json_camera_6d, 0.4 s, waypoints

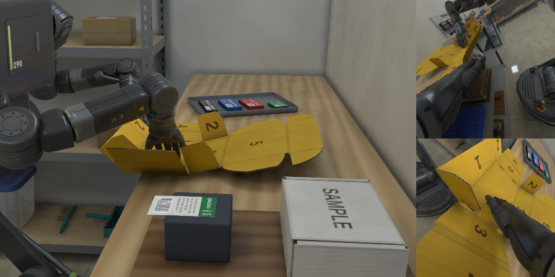R -117 83 1231, -1 99 11, 7 -11 99, 31, tips 56 104 74, 27 145 96, 4 155 99, -18 145 97, -40 123 85. L -276 -33 1681, -7 100 7, -27 -8 96, 30, tips 55 -104 74, 27 -144 97, 4 -153 102, -18 -145 97, -40 -123 85. Base. Camera 1302, 1 -95 -32
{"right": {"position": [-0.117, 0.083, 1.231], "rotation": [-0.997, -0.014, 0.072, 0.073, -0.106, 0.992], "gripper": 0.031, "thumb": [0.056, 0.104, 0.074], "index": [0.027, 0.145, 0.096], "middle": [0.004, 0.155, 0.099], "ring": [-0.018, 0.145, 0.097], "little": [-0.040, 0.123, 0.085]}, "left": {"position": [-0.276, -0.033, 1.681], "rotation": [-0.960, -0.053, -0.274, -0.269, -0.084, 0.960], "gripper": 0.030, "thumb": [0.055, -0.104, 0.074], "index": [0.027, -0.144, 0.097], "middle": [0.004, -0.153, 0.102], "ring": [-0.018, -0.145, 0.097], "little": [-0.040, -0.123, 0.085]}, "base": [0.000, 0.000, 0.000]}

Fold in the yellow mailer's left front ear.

{"right": {"position": [-0.120, 0.092, 1.231], "rotation": [-0.997, -0.030, 0.068, 0.069, -0.045, 0.997], "gripper": 0.016, "thumb": [0.056, 0.104, 0.074], "index": [0.027, 0.143, 0.096], "middle": [0.004, 0.139, 0.115], "ring": [-0.017, 0.145, 0.097], "little": [-0.040, 0.123, 0.085]}, "left": {"position": [-0.264, -0.033, 1.652], "rotation": [-0.962, -0.149, -0.228, -0.214, -0.107, 0.971], "gripper": 0.030, "thumb": [0.056, -0.104, 0.074], "index": [0.027, -0.143, 0.097], "middle": [0.004, -0.153, 0.102], "ring": [-0.018, -0.145, 0.097], "little": [-0.040, -0.123, 0.085]}, "base": [0.000, 0.000, 0.000]}
